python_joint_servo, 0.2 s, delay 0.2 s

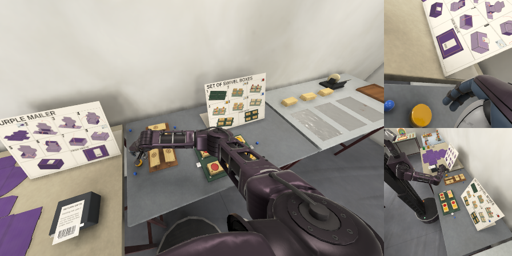R joints 58 13 -81 85 41 -56 31, 503 112 76, -1 -1 -100, 71 71 -1, 51, tips 13 8 104, 20 71 105, 5 71 105, -8 34 55, -18 33 50. Torso joints 708. Base. Camera 125 -26 646, 62 -22 -76, -33 -94 0
arm.servo_j([1.008, 0.220, -1.416, 1.479, 0.712, -0.971, 0.539])
arm.gripper.move(0.051)
arm.move_thumb(0.013, 0.008, 0.104)
arm.move_index(0.020, 0.071, 0.105)
arm.move_middle(0.005, 0.071, 0.105)
arm.move_ring(-0.008, 0.034, 0.055)
arm.move_little(-0.018, 0.033, 0.050)
torso.move(0.708)
base.move(0.000, 0.000, 0.000)

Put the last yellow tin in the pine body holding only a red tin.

arm.servo_j([0.993, 0.211, -1.419, 1.455, 0.696, -0.949, 0.535])
arm.gripper.move(0.050)
arm.move_middle(0.005, 0.070, 0.105)
arm.move_little(-0.017, 0.033, 0.049)
